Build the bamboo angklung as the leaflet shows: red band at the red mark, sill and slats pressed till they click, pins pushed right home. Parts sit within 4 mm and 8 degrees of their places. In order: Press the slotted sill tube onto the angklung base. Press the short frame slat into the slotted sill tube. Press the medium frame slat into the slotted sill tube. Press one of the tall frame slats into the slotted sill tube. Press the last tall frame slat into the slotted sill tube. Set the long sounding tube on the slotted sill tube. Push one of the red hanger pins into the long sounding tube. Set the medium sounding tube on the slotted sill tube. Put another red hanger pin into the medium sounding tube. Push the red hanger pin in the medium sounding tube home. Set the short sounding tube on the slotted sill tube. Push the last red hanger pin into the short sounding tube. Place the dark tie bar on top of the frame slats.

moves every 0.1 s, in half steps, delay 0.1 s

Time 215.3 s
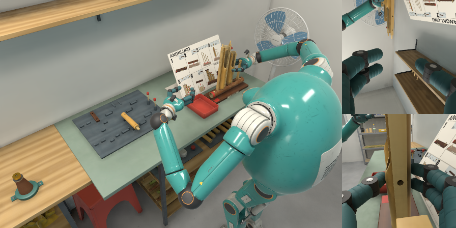C541 R587701578415502447447500585028t500476645i512521646m488521646e679660562 L513667480546501589411500546044t500531645i512470647m488470647e515705370

R500512500
R500512500
R500512500
R500512500
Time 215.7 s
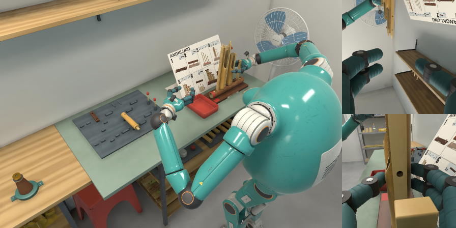C541 R587704578415502447447500585028t500476645i512521646m488521646e678661562 L513667480546501589411500546044t500531645i512470647m488470647e515705370

hold
R500504500
hold
hold
R500500500
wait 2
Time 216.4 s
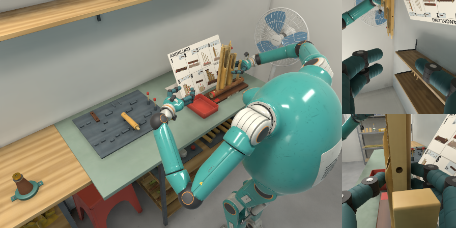C541 R587704578415502447447500585028t500476645i512521646m488521646e678662562 L513667480546501589411500546044t500531645i512470647m488470647e515705370

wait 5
Rt500511496i500491497m500492498
Rt500503499i500497499m500498499
Rt500499500i500501500m500501500
Rt500498500i500502500m500502500
Rt500497500i500503500m500503500
Rt500496500i500505500m500505500
Rt500495500i500507500m500506500
